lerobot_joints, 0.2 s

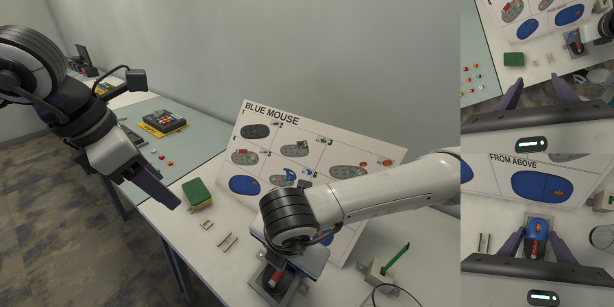R joints 95 25 -106 123 -106 89 138, 383 -118 869, 25 -21 -95, -63 -78 1, 68. L joints 104 55 -83 121 -80 81 19, 425 144 1047, 24 -29 -93, -76 -64 0, 74. Torso joints 345. Base. Camera 157 3 1330, 81 3 -59, 3 -100 0
{"right_j1.pos": 95.3, "right_j2.pos": 25.1, "right_j3.pos": -106.5, "right_j4.pos": 122.9, "right_j5.pos": -106.3, "right_j6.pos": 89.5, "right_j7.pos": 138.0, "right_grip.pos": 53, "left_j1.pos": 104.4, "left_j2.pos": 55.0, "left_j3.pos": -82.9, "left_j4.pos": 121.3, "left_j5.pos": -79.9, "left_j6.pos": 80.6, "left_j7.pos": 18.6, "left_grip.pos": 58, "t1.pos": 345.3, "forward.pos": 0.0, "left.pos": 0.0, "turn_left.pos": 0.0}

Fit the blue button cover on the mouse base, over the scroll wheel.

{"right_j1.pos": 95.3, "right_j2.pos": 25.1, "right_j3.pos": -106.5, "right_j4.pos": 122.9, "right_j5.pos": -106.3, "right_j6.pos": 89.5, "right_j7.pos": 138.0, "right_grip.pos": 55, "left_j1.pos": 104.4, "left_j2.pos": 55.0, "left_j3.pos": -82.9, "left_j4.pos": 121.3, "left_j5.pos": -79.9, "left_j6.pos": 80.6, "left_j7.pos": 18.6, "left_grip.pos": 58, "t1.pos": 345.3, "forward.pos": 0.0, "left.pos": 0.1, "turn_left.pos": 0.0}
